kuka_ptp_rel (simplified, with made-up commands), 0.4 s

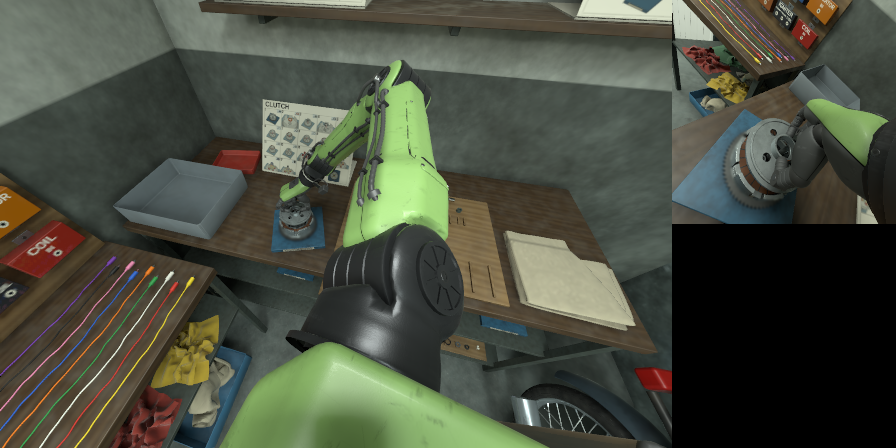R joints -52 104 87 20 81, 418 -480 101, 0 0 -100, 88 48 0, 21, tips 17 22 106, 17 70 107, 6 45 63, -10 43 56. Torso joints 793. Base. Head -66 52. Camera 81 -69 691, 25 -56 -79, -91 -41 0

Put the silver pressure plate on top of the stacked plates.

PTP_REL {A1 0.10, A2 -0.50, A3 1.31, A4 -3.32, A5 1.03}
GRIP(5.2)
SET_torso({t1 -1.2})
